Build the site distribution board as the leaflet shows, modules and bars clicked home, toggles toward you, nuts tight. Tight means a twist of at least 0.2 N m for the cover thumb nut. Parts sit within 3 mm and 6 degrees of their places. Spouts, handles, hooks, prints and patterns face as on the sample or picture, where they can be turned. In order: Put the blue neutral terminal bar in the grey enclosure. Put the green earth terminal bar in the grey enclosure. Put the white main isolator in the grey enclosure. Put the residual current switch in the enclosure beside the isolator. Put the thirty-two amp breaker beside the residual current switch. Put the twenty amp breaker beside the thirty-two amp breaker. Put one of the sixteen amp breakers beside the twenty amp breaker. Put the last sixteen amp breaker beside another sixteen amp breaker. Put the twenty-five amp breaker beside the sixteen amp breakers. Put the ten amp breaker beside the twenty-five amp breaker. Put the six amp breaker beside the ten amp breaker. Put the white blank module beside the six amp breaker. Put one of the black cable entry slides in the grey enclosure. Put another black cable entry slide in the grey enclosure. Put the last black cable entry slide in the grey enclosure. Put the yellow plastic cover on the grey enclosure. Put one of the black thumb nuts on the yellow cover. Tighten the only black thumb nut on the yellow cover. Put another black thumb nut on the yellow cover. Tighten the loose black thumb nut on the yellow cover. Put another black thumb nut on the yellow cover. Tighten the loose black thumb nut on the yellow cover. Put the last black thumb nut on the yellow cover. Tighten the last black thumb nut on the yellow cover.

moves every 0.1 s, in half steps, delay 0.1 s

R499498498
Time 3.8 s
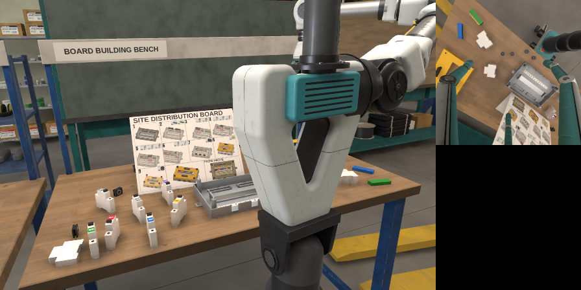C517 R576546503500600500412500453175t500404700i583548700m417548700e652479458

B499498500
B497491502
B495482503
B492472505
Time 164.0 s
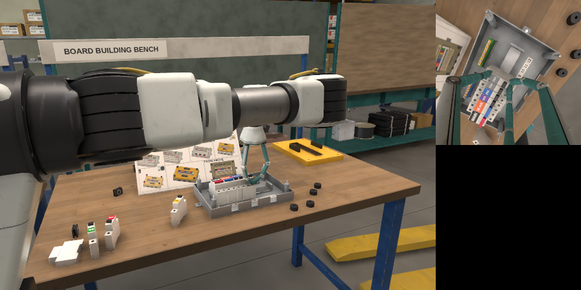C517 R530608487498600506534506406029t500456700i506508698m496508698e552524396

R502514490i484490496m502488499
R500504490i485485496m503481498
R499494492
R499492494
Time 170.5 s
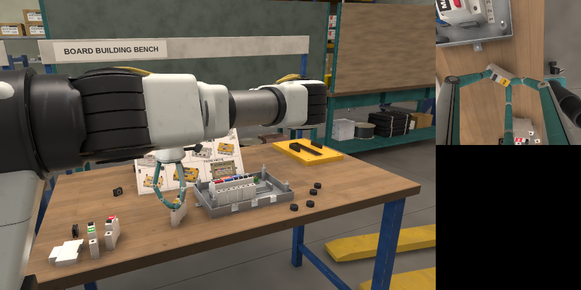C517 R469608448500600500473500404032t500453700i507507699m493507699e546527405

Rt500529496i488487496m512487495
Ri484482494m515482493
Ri483477491m517477491
Ri482472487m517473488
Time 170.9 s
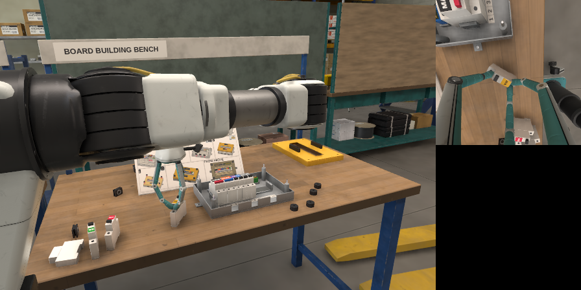C517 R469608448500600500473500404029t500455701i505507701m494507700e546527405

Ri484470487m517470487
hold
hold
hold
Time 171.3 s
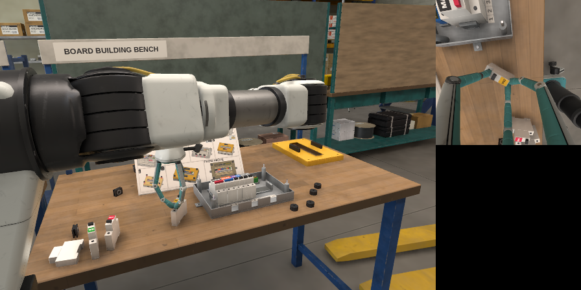C517 R469608448500600500473500404028t500450701i505501700m494501699e546527405

R500486498500502500500
R502472500500506500500
R511444508500516500500
R523418518500528500500
R539394531500548500500
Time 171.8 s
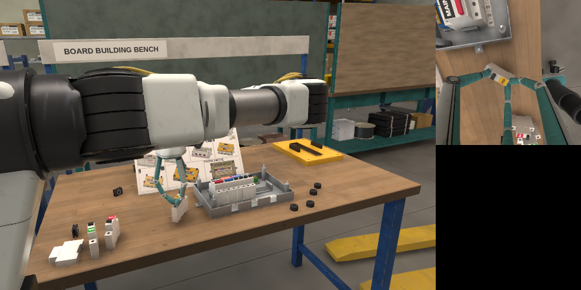C517 R470602449500600500466500406028t500449701i505501700m495501699e547526404

R557382544500564500500
R571384557500582500500
R582396565500594498500
R589418570500602498500
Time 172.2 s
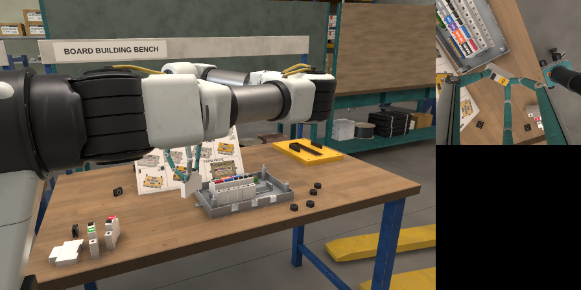C517 R481585458500600500433500426028t500449701i505501700m495501699e549522401

R595438573500608498500
R599456576500612500500e505488495
R600468578500616500500e502488500
R602476580500616498500
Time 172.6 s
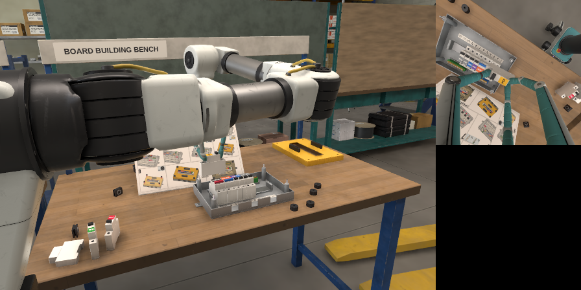C517 R496577470499600499403499477028t500449701i505501700m495501699e549520401

R602480580502618498500
R602480580502618498500
R602480578502618498500
R602480578500616498500
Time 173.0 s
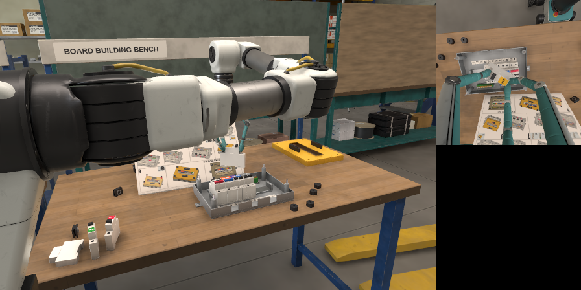C517 R512574483499600500408500539028t500449701i505501700m495501699e547520403

R600484578500614498500
R591500570500604498500
R579522560502592498500
R558558542502568498500
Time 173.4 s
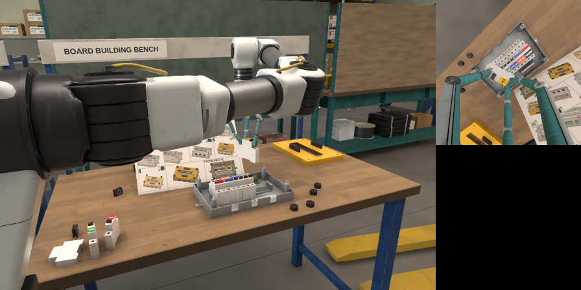C517 R527574495499600499445500584028t500449701i505501700m495501699e543520409

R538590529502546498500
R520608514500526498500
R510610504
R502590498
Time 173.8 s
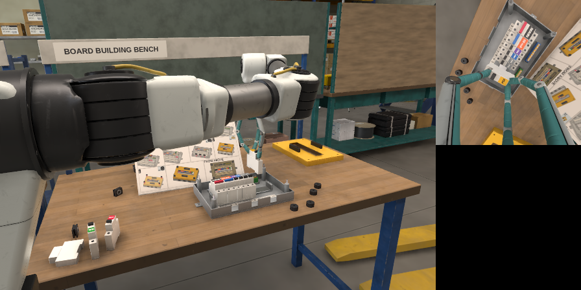C517 R532589499500600499463500593028t500449701i505501700m495501699e542524410

R501566496
R499536496
hold
hold
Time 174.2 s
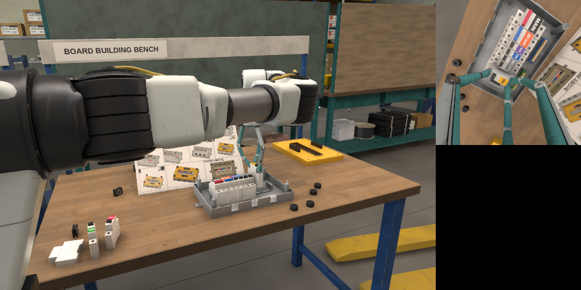C517 R532598499500600500464500593028t500449701i505501700m495501699e542526410

hold
hold
R496500497
R496506497e495498507
R494514497498502500500
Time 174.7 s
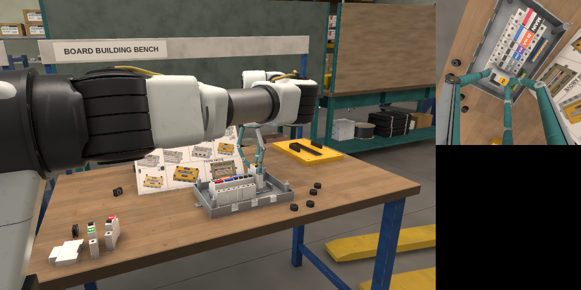C517 R532599499500600500464500593028t500449701i505501700m495501699e542526410

R492520497
R492522497
R490522496
R493518495
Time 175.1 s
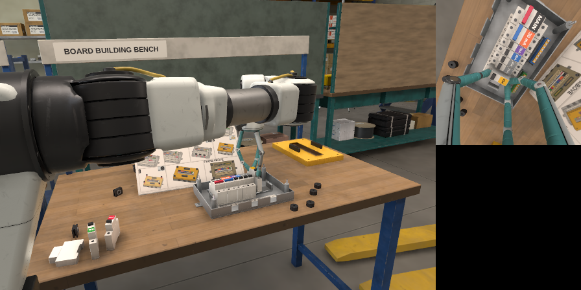C517 R532603499500600499465501594028t500449701i505501700m495501699e541526410

R493516495500500502500
R495512495
R497508495
hold
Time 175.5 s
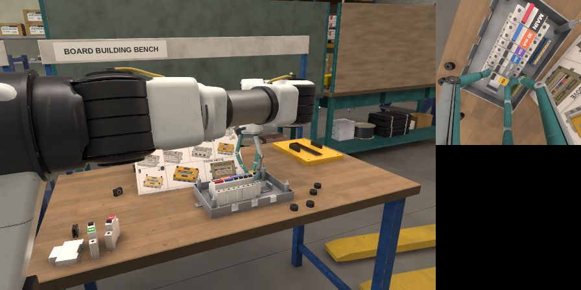C517 R531606499499600498465501594028t500449701i505501700m495501699e541527410

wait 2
R498498498
R498502498
R498506498
R499512496
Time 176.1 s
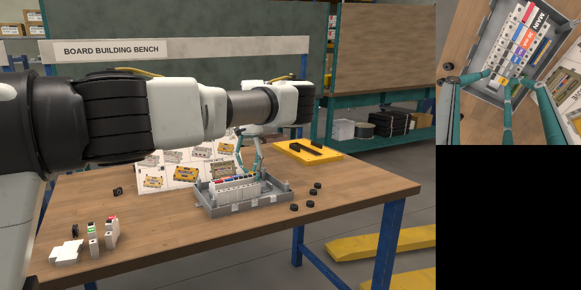C517 R531606499499600498465501594028t500449701i505501700m495501699e541527411

R499520496
R499528496
R500532498
R500534498
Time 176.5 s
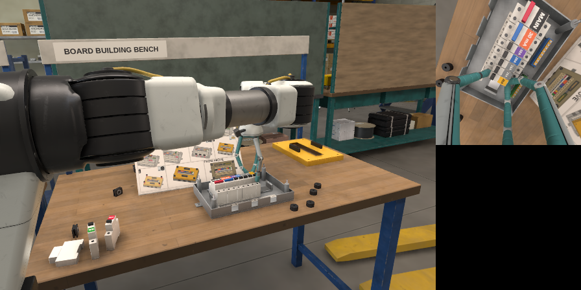C517 R530607499499600498465501594028t500448701i505500699m495500699e541528411

Ri497503498m503503499
R501530496i496505497m504505498
R501522496i495505497m505505498
R498512502i494498497m507498497
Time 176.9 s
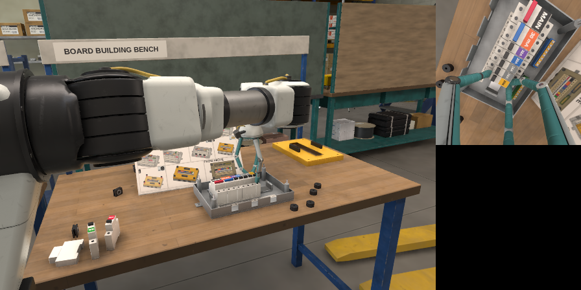C517 R531608498500600497465503594029t500455700i505508698m496507698e540528412

R497502504i496494499m508491498
R497492504i497493500m509484498
R497488504
Ri496491499m501491499
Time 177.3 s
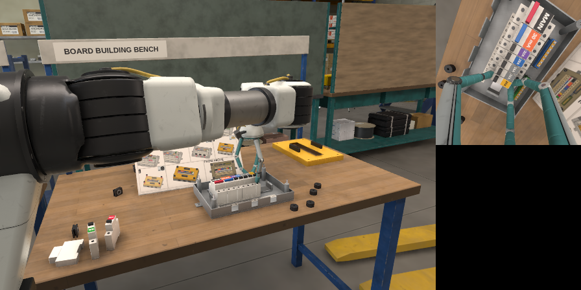C517 R531608498500600497465503594029t500456700i506508699m497508699e541528411

R496490501i493485497m501486496
R496492501i490480494m501482493
Ri488476492m503477492
Ri487473489m505475490
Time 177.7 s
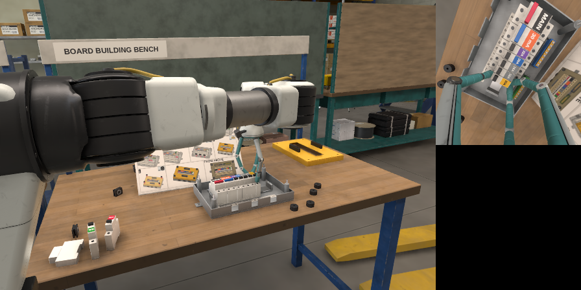C517 R531608498499600498465502594028t500454701i504505700m495505699e542528410

Ri487472487m507473489
R498492498
Rt500493500i512507500m488507500
Rt500467497i514509499m487509498
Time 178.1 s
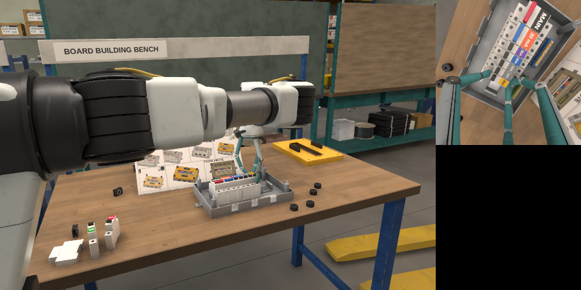C517 R531608499499600498464502593027t500450701i504502699m494502698e541528410

Rt500467497i513510499m488509498
Rt500470495i513509500m489508500
Rt500499500i505502502m496502503
Rt500510502i500499502m500499504
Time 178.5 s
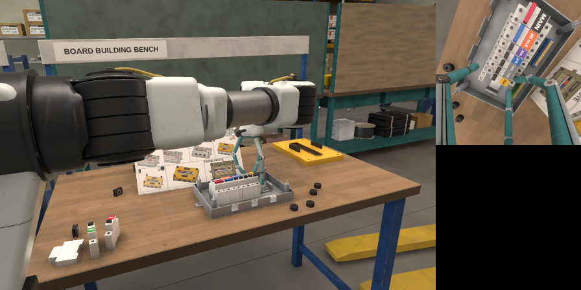C517 R531607498499600498465501594079t500413697i521514698m478513696e542528410

Rt500513502i497497501
Rt500507501
Rt500503500m501499500
Rt500502500
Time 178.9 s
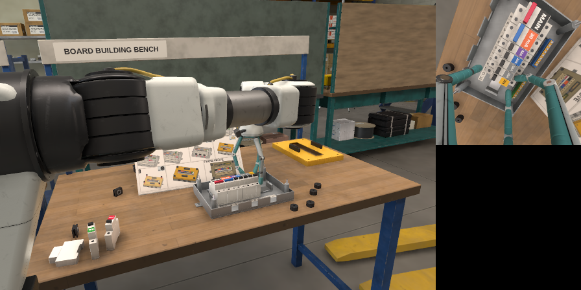C517 R531607498499600498465501594066t500428699i520512700m480511700e542528410

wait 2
R499484496
R499468496
R497438495500498500500
R493414493500492500500
